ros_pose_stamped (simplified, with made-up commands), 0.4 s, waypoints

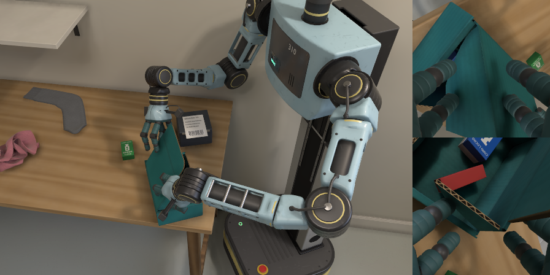R 481 -93 135, 23 53 -82, 70 50 52, 45, tips 19 -30 131, 19 31 131, -19 30 131, -19 -29 131. L 497 106 135, 15 -57 -81, 60 -60 53, 43, tips 19 30 132, 19 -30 131, -19 -30 131, -19 30 131. Base. Camera 619 764 1031, -23 -66 -71, -94 34 0
right_pose: {position: {x: 0.4811, y: -0.0932, z: 0.1354}, orientation: {x: -0.400, y: -0.865, z: -0.303, w: 0.008}}
right_gripper: {position: 0.0452}
right_thumb: {thumb_x: 0.0185, thumb_y: -0.0301, thumb_z: 0.1310}
right_index: {index_x: 0.0186, index_y: 0.0312, index_z: 0.1312}
right_middle: {middle_x: -0.0186, middle_y: 0.0299, middle_z: 0.1310}
right_ring: {ring_x: -0.0186, ring_y: -0.0293, ring_z: 0.1308}
left_pose: {position: {x: 0.4974, y: 0.1062, z: 0.1347}, orientation: {x: 0.894, y: 0.327, z: -0.030, w: 0.306}}
left_gripper: {position: 0.0434}
left_thumb: {thumb_x: 0.0186, thumb_y: 0.0297, thumb_z: 0.1316}
left_index: {index_x: 0.0186, index_y: -0.0299, index_z: 0.1314}
left_middle: {middle_x: -0.0186, middle_y: -0.0300, middle_z: 0.1314}
left_ring: {ring_x: -0.0186, ring_y: 0.0301, ring_z: 0.1308}
base: {forward: 0.0000, left: 0.0000, turn_left: 0.000}

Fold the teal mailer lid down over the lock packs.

right_pose: {position: {x: 0.4684, y: -0.0978, z: 0.1012}, orientation: {x: -0.400, y: -0.865, z: -0.302, w: 0.008}}
right_gripper: {position: 0.0430}
right_thumb: {thumb_x: 0.0185, thumb_y: -0.0291, thumb_z: 0.1310}
right_index: {index_x: 0.0186, index_y: 0.0293, index_z: 0.1302}
right_middle: {middle_x: -0.0186, middle_y: 0.0303, middle_z: 0.1311}
right_ring: {ring_x: -0.0186, ring_y: -0.0297, ring_z: 0.1309}
left_pose: {position: {x: 0.4859, y: 0.1138, z: 0.1031}, orientation: {x: 0.892, y: 0.331, z: -0.027, w: 0.308}}
left_gripper: {position: 0.0435}
left_thumb: {thumb_x: 0.0186, thumb_y: 0.0298, thumb_z: 0.1315}
left_index: {index_x: 0.0186, index_y: -0.0302, index_z: 0.1314}
left_middle: {middle_x: -0.0186, middle_y: -0.0296, middle_z: 0.1316}
left_ring: {ring_x: -0.0186, ring_y: 0.0296, ring_z: 0.1312}
base: {forward: -0.0002, left: 0.0001, turn_left: 0.000}
